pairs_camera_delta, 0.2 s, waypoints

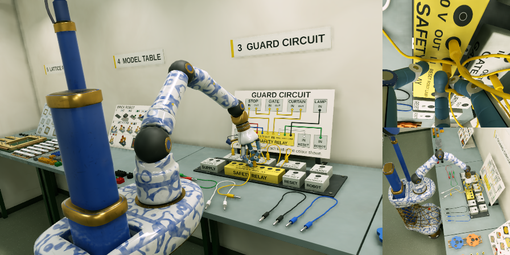R 288 145 1400, 38 92 14, 77 -39 51, 25, tips 0 -37 147, -8 0 137, 9 -13 128. Base. Camera 1322, -12 -96 -24

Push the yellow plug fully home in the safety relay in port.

position x=-1 y=+0 z=+0 rotation rx=-0.1 ry=+0.0 rz=+0.1 grip=+24 thumb thumb_x=+0 thumb_y=+7 thumb_z=+0 index index_x=+39 index_y=+19 index_z=+10 middle middle_x=-42 middle_y=+31 middle_z=+19 | base forward=+0 left=+0 turn_left=+0.0
